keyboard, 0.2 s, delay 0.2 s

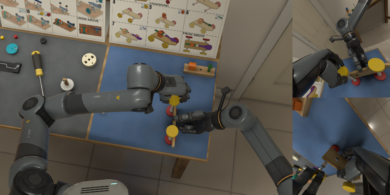R 103 1211 388, -100 1 5, 1 100 -1, 51, tips 16 36 123, 29 103 123, 6 103 124, -13 40 67. L 94 1154 439, 3 100 0, -98 3 -22, 31, tips 17 -22 123, 26 -70 124, 6 -69 124, -14 -43 56. Camera 1289, 0 93 36, 100 0 0

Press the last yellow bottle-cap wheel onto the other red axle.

R> x15 L> a1 f2 w1 x15
